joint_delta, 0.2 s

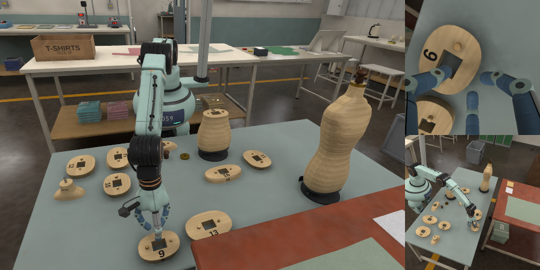R joints 14 69 47 5 51 160, 660 -168 43, 10 1 -99, -99 -5 -10, 39, tips 0 -41 146, 18 10 146, -18 10 146. Torso joints 275. Base. Camera 1165 -206 635, -82 28 -49, 31 95 3

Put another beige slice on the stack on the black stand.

R500518495504482497499t500500501i500500500m500501500 B500500500
